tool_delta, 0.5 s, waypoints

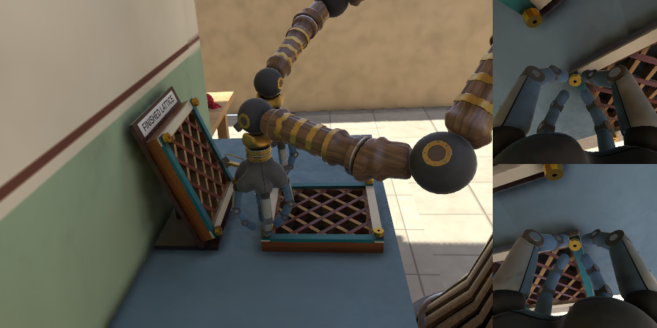R 31 632 1283, 0 100 0, 92 0 39, 39, tips 0 -29 179, 30 1 179, 0 30 179, -29 0 179. L -11 631 1008, 0 100 0, -11 0 99, 40, tips 0 30 179, 29 0 178, 0 -30 178, -30 0 179. Base. Camera 713, -4 42 91, 100 9 0

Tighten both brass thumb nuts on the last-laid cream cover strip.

R500501521500500500482t500510500i492499500m500491500r507500500 L500501522500500500486t500491500i494500500m500506500r508500500 B500500500
